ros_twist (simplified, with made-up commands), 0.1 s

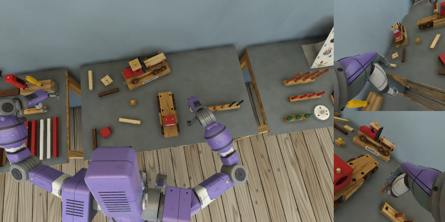R 561 -215 131, 5 3 -100, 90 43 6, 1, tips 16 38 124, 24 57 126, 5 52 125, -10 41 57. L 443 520 237, 0 0 -100, -88 48 0, 67, tips 15 -6 125, 24 -88 126, 6 -88 125, -10 -40 66. Base. Camera 253 -126 1181, 24 4 -97, 15 -99 0

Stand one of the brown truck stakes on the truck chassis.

right_twist: {linear: {x: -0.043, y: 0.230, z: 0.047}, angular: {x: -0.01, y: 0.00, z: 0.55}}
right_gripper: {position: 0.000}
right_thumb: {thumb_x: 0.000, thumb_y: 0.000, thumb_z: 0.000}
right_index: {index_x: 0.000, index_y: 0.000, index_z: 0.000}
right_middle: {middle_x: 0.000, middle_y: 0.000, middle_z: 0.000}
right_ring: {ring_x: 0.000, ring_y: 0.000, ring_z: 0.000}
left_twist: {linear: {x: 0.000, y: 0.000, z: 0.000}, angular: {x: 0.00, y: 0.00, z: 0.00}}
left_gripper: {position: 0.068}
left_thumb: {thumb_x: 0.000, thumb_y: 0.000, thumb_z: 0.000}
left_index: {index_x: 0.000, index_y: 0.000, index_z: 0.000}
left_middle: {middle_x: 0.000, middle_y: 0.000, middle_z: 0.000}
left_ring: {ring_x: 0.000, ring_y: 0.000, ring_z: 0.000}
cmd_vel: {linear: {x: 0.000, y: 0.000}, angular: {z: 0.00}}
